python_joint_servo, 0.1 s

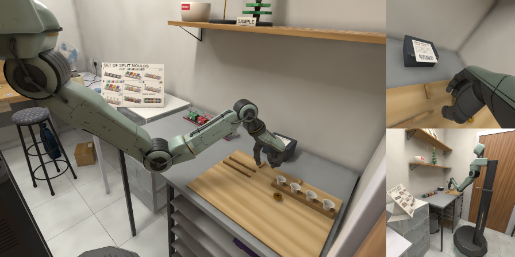R joints 34 38 85 -8 -87 12, 667 -403 78, 0 1 -100, 67 -74 0, 36, tips 19 29 148, 31 84 150, 8 84 150, -13 49 80. Torso joints 594. Base. Camera -36 -655 594, 64 60 -48, 70 -71 3
arm.servo_j([0.588, 0.670, 1.479, -0.142, -1.522, 0.209])
arm.gripper.move(0.036)
arm.move_thumb(0.019, 0.029, 0.148)
arm.move_index(0.031, 0.084, 0.150)
arm.move_middle(0.008, 0.084, 0.150)
arm.move_ring(-0.013, 0.049, 0.080)
torso.move(0.594)
base.move(0.000, 0.000, 0.000)

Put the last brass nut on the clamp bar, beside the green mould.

arm.servo_j([0.666, 0.668, 1.487, -0.161, -1.536, 0.222])
arm.move_thumb(0.019, 0.028, 0.148)
arm.move_ring(-0.013, 0.049, 0.079)
base.move(0.000, 0.000, -0.001)
